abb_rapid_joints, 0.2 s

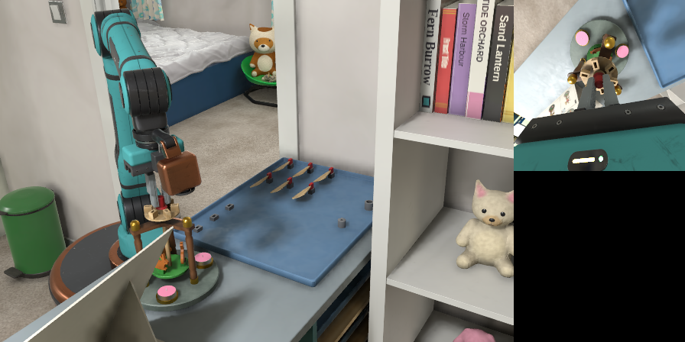R joints 40 5 92 0 83 -13, 555 -415 985, 0 0 -100, 45 89 0, 14. Camera 1266 -1148 1494, -49 76 -42, 85 52 -6
MoveAbsJ [39.9,4.6,91.9,-0.2,83.4,-12.9], vmax, fine, tool0;
g_MoveTo 14.4;

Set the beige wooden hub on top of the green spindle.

MoveAbsJ [40.0,4.7,91.9,-0.2,83.4,-12.9], vmax, fine, tool0;
g_MoveTo 24.4;
